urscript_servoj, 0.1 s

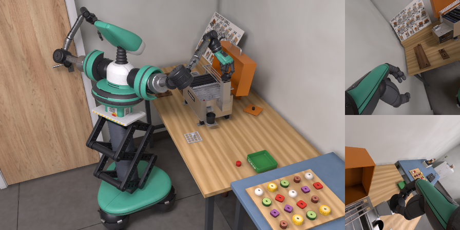R joints 47 125 -15 110 88 -108 92, 309 -551 381, 0 0 -100, -8 -100 0, 19, tips 14 29 124, 23 62 125, 6 63 125, -10 43 56, -22 42 51. L joints 137 99 -70 121 113 -104 11, 306 366 402, 0 0 -100, -94 34 0, 35, tips 15 -22 124, 24 -72 126, 6 -72 125, -10 -41 66, -22 -39 60. Torso joints 206. Base. Camera -1174 -1254 1265, 66 48 -58, 57 -82 -4
servoj([0.8140, 2.1826, -0.2678, 1.9176, 1.5315, -1.8816, 1.6122]) # right
rq_move(206) # right
set_thumb([0.014, 0.029, 0.124]) # right
set_index([0.023, 0.062, 0.125]) # right
set_middle([0.006, 0.063, 0.125]) # right
set_ring([-0.010, 0.043, 0.056]) # right
set_little([-0.022, 0.042, 0.051]) # right
servoj([2.3989, 1.7360, -1.2268, 2.1152, 1.9661, -1.8127, 0.1900]) # left
rq_move(161) # left
set_thumb([0.015, -0.022, 0.124]) # left
set_index([0.024, -0.072, 0.126]) # left
set_middle([0.006, -0.072, 0.125]) # left
set_ring([-0.010, -0.041, 0.066]) # left
set_little([-0.022, -0.039, 0.060]) # left
set_torso([0.206])
set_base([0.000, 0.000, 0.0000])

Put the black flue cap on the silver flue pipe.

servoj([0.5951, 2.3235, -0.2203, 1.8334, 1.6872, -1.8731, 1.8476]) # right
rq_move(245) # right
set_thumb([0.018, 0.052, 0.116]) # right
set_index([0.022, 0.051, 0.122]) # right
set_middle([0.006, 0.053, 0.121]) # right
set_little([-0.021, 0.041, 0.051]) # right
servoj([2.4005, 1.7352, -1.2248, 2.1150, 1.9684, -1.8147, 0.1918]) # left
set_thumb([0.015, -0.021, 0.124]) # left
set_little([-0.021, -0.039, 0.060]) # left
set_base([0.000, 0.000, -0.0001])
